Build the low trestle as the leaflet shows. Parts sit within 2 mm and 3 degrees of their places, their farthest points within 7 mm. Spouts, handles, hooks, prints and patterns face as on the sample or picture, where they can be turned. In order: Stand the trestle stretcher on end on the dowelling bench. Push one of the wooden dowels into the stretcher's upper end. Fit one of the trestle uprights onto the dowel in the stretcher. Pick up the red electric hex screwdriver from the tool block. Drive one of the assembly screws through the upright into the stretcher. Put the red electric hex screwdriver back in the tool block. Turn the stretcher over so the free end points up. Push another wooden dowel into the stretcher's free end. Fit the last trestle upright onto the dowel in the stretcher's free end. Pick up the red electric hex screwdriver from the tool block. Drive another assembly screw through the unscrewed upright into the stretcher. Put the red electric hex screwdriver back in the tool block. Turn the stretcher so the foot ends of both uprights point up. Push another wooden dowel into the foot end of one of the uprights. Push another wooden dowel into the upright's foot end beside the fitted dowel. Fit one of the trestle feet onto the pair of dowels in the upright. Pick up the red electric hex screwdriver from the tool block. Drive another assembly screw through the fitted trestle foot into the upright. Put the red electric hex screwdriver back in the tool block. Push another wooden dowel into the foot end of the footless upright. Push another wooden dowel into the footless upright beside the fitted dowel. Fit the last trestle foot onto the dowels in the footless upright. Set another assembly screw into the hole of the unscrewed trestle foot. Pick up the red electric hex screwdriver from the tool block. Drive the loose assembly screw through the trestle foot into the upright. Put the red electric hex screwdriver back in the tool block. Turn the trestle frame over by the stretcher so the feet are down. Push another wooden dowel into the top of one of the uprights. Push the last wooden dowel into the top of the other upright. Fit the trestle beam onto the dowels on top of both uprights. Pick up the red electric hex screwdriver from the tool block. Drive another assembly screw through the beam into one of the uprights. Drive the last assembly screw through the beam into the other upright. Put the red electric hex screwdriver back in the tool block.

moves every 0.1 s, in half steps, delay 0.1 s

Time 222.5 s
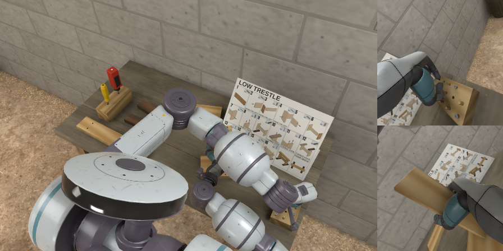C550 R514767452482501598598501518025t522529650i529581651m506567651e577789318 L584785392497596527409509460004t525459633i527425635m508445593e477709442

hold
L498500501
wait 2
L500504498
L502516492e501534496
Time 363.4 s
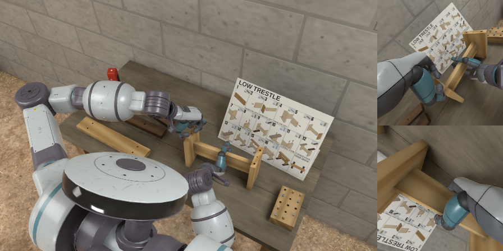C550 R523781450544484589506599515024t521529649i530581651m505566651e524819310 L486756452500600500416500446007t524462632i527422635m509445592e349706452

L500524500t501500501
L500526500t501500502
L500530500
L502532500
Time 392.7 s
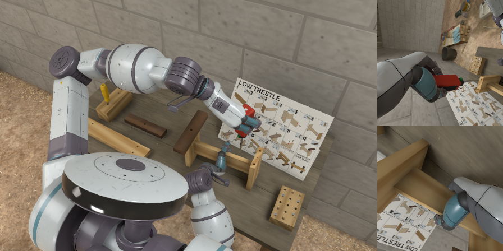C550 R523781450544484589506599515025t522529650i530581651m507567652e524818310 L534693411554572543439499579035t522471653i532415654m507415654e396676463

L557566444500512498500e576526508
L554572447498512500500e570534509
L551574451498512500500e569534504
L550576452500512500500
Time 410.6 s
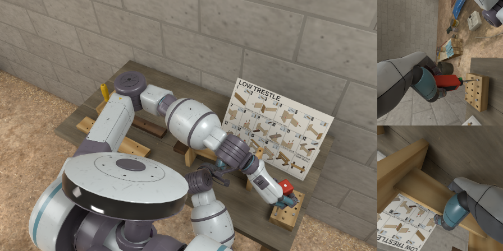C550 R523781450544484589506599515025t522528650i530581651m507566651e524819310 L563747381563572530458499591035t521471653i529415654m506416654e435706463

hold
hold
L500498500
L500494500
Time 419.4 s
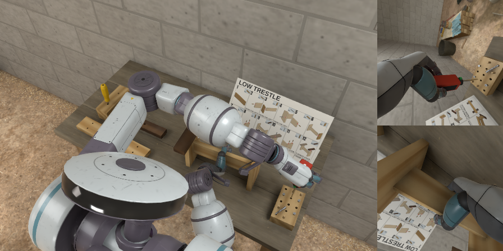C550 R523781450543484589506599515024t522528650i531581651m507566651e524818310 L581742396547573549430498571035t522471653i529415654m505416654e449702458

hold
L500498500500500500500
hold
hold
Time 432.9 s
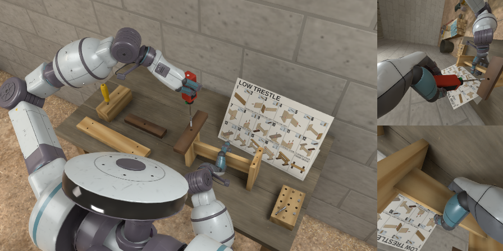C550 R523781450543484589506599515024t522529650i530580651m507566651e524819310 L486692455548573548431499572035t522471653i529415654m506416654e342694447

hold
hold
Lt504450479
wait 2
L500512502
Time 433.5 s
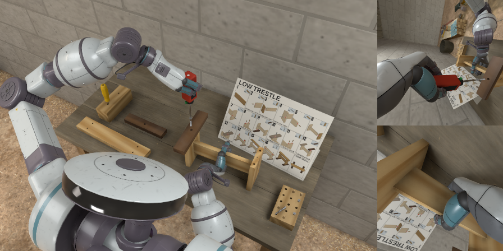C550 R523781450543484589506599515024t522529650i530580651m507566651e524819310 L486692455548573548430499572035t521471653i529415654m506416654e342694447

L501526504
L501528504
L500522502
L498516500
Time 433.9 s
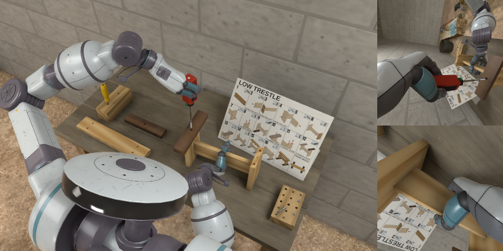C550 R523781450543484589506599515024t522529650i530580651m507566651e524819310 L486697456548573548430499572035t521471653i529415654m506416654e341697447

L499512498
hold
hold
hold
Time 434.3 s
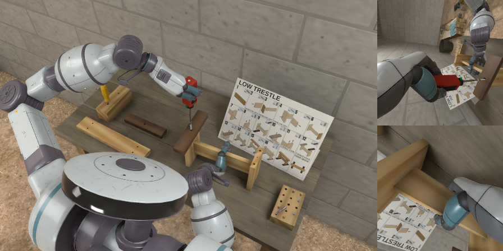C550 R523781450543484589506599515024t522529650i530580651m507566651e524819310 L486699456548573548430499572035t521471653i529415654m506415654e341697447

L500510500
L500518500
hold
hold
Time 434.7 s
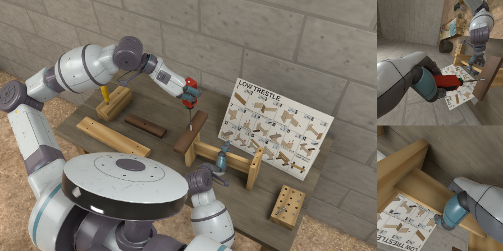C550 R523781450544484589506599515024t522529650i530580651m507566651e524819310 L486702456548573548430499572035t520470653i529415654m506415654e340698446

hold
hold
hold
L500506500
L500512500
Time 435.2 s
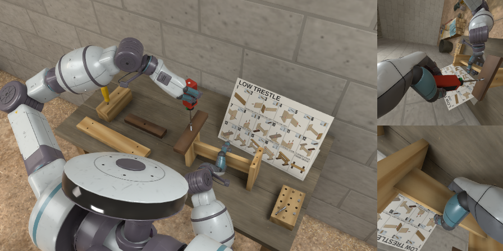C550 R523781450544484589506599515024t522529650i530580651m507566651e524819310 L486701456548573548430499572035t520470653i529415654m506415654e340698446

L498516500
L498516500
L500516498e495500497
L500514498e491500496
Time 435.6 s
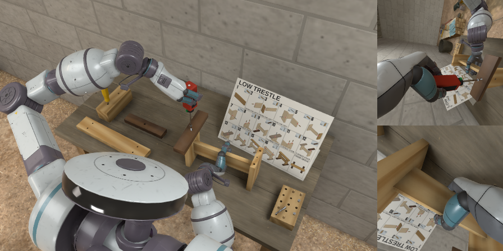C550 R523781450544484589506599515024t522529650i530580651m507566651e524819310 L486705456549573548430499572035t520470653i529415654m506415654e339699446

Lt507451479
L500512502
Ri499486497m500491496 L501514502
hold
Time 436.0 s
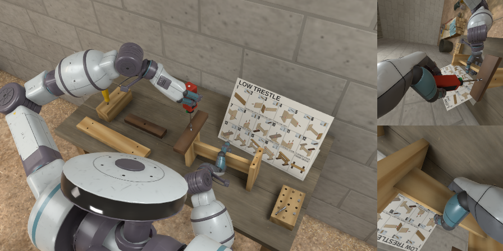C550 R523781450544484589506599515024t522529650i530580651m506566651e524818310 L486705456549573548430499571035t520470653i529415654m506415654e338699445

L501514502
hold
L500514502
hold
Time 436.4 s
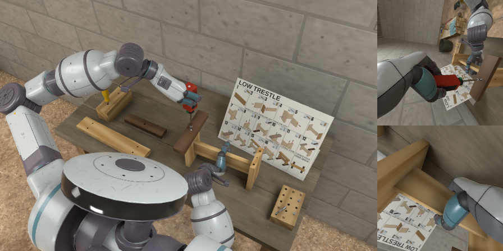C550 R523781450544484589507599515024t522529650i529580651m506566650e524818310 L486706456548573548430499571035t521470653i529415654m506415654e338699445

L502514500
hold
hold
L501512502
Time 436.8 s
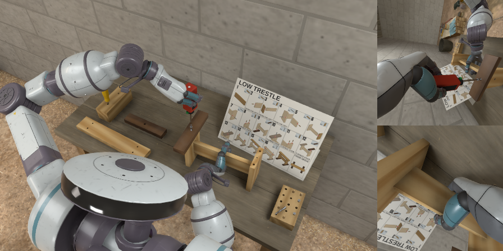C550 R523781450544484589507599515024t522529650i529580651m506566650e524818310 L486706456548573549430499571035t522470653i529415654m506415654e338699445

L500512500500504500500
L500512500
Rt503543486i500485497m500493498
hold
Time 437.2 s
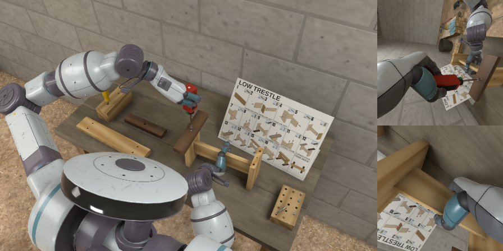C550 R523781450544484589507599515024t522529650i529580651m506566650e524818310 L486707456548573549430499571035t522470653i529414654m506415654e338700445

L502510500
L502510500
hold
L502510500
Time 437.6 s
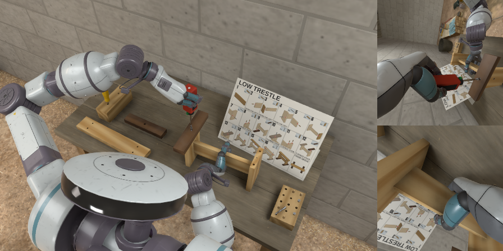C550 R523781450544484589507599515024t522529650i529581651m506566651e524818310 L486707456548573549430499571035t523470652i529414655m506415654e338700445

hold
hold
L502508500t503453480i501535486
hold
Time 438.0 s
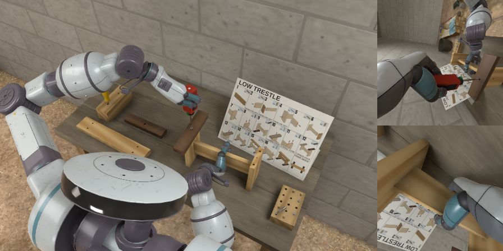C550 R523781450544484589507599515024t522529650i529581651m506566651e524818310 L486708456548573549430498571034t524469652i529413655m506415655e338700445

L502508499
hold
L500508500
L500508502
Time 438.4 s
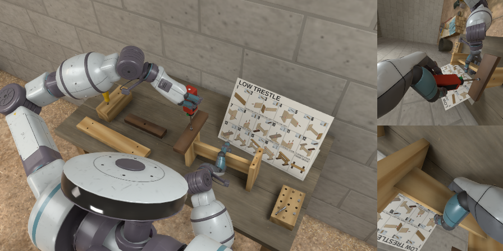C550 R523781450544484588507599515024t522529650i529581651m506566651e524818310 L486708456548573549429499571035t524469652i532414655m507415655e338700445

hold
L502508500
L502508500t500453480m500519492
hold
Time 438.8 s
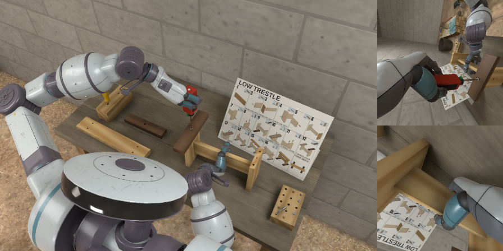C550 R523781450544484588507599515024t522529650i529581651m506566651e524818310 L486709456548573549429499571035t525469652i532413655m507415655e338700445

L500508500
hold
Rt502543485m501491496
L502508500
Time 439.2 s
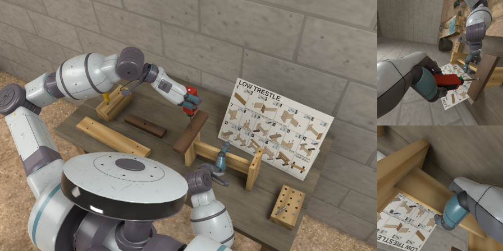C550 R523781450544484588507599515024t522529650i529581651m506566651e524818310 L486709456548573549429499571035t525469652i532413655m506415655e338700445

hold
hold
hold
L500506498
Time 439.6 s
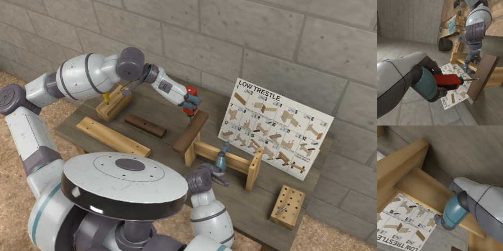C550 R523781450544484588506599515024t521529649i529581651m506566650e524818310 L486710456548573549429499570035t525469652i532413655m506415655e338700445

L500506498
Rm500492498 L500506500
L500508500t499453480
hold
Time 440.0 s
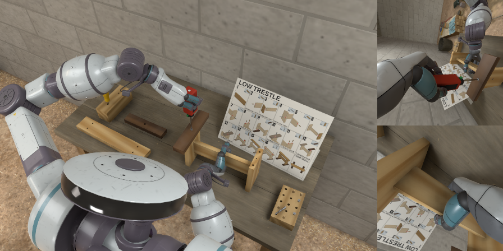C550 R523781450544484588506599515024t521529649i529581651m506566651e524818310 L486710456548573550429499570035t525469652i532413655m506415655e337701445

hold
L502508499
hold
hold
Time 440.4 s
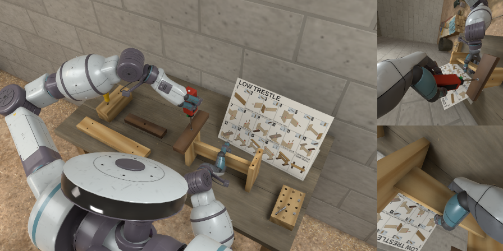C550 R523781450544484588506599515024t521529649i529581651m506567652e524818310 L486710456548572550429499570034t525469652i532413655m506415655e337701445

L502508499t497454481i498537485
Rm501490496
L500510498
hold
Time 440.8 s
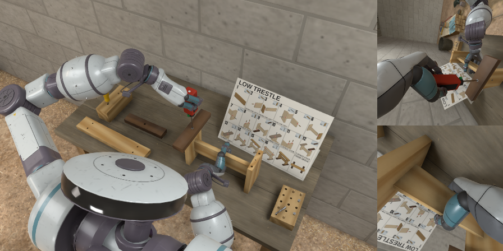C550 R523781450544484588506599515024t521529649i529581651m506567651e523818310 L486710456548572550428499570034t525469652i533413655m506415655e337701444

hold
L502512500
hold
L500512502i495534487
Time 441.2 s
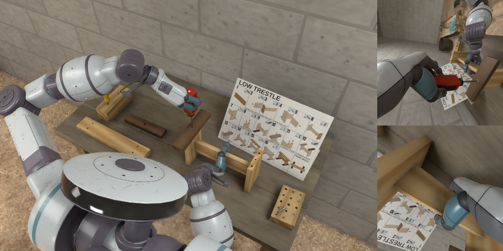C550 R523781450544484588506599515024t521529649i529581651m506567651e523818310 L486711456549572549429499571035t522470653i534415654m507415654e337701444

hold
hold
L502510499
Lt500455482i503539485m502520491
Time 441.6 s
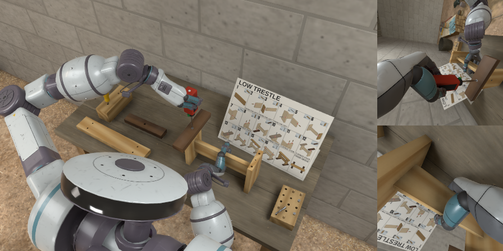C550 R523781450544484588506599515024t521529649i529581651m506567651e523818310 L486711457547572550428498570034t523468652i526411655m505414655e337701444

L504512499
L504512499
hold
L503512497t500456483
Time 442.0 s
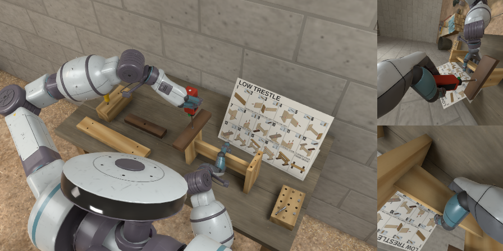C550 R523781450544484588506599515024t521529649i529581651m506567651e524818310 L486711457547572551428497570034t521468652i522412655m504415655e337701445

hold
hold
hold
L504506499496504499500
L505500497496498499500t499456482i507540484
